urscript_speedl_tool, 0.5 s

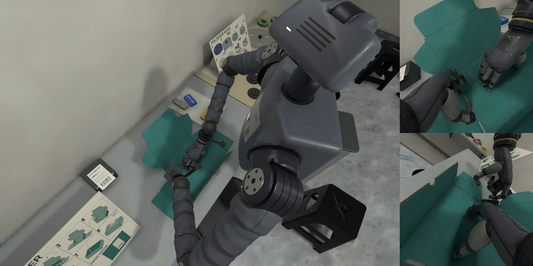R 46 1062 472, 1 100 -6, -64 -4 -76, 96, tips 15 -12 123, 21 105 124, 4 106 125, -13 107 122, -28 104 102. L -34 1016 379, 23 96 13, 65 -6 -75, 30, tips 16 -16 107, 16 -78 107, 6 -43 75, -10 -40 66, -21 -39 60. Base. Camera 1077, 5 85 52, 100 -6 0

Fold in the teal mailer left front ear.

speedl(in_tool([0.000, 0.000, 0.000, 0.00, 0.00, 0.00]), a=5) # right
rq_move(23) # right
set_thumb([-0.001, -0.011, -0.002]) # right
set_index([0.000, 0.000, 0.000]) # right
set_middle([-0.001, 0.002, 0.000]) # right
set_ring([0.000, 0.000, 0.000]) # right
set_little([0.000, 0.000, 0.000]) # right
speedl(in_tool([-0.018, 0.112, -0.056, 0.41, -0.01, 0.55]), a=5) # left
rq_move(176) # left
set_thumb([0.000, 0.000, 0.000]) # left
set_index([0.000, 0.002, 0.000]) # left
set_middle([0.000, 0.000, 0.000]) # left
set_ring([0.000, 0.000, 0.000]) # left
set_little([0.000, 0.000, 0.000]) # left
set_base([0.000, 0.000, 0.000])
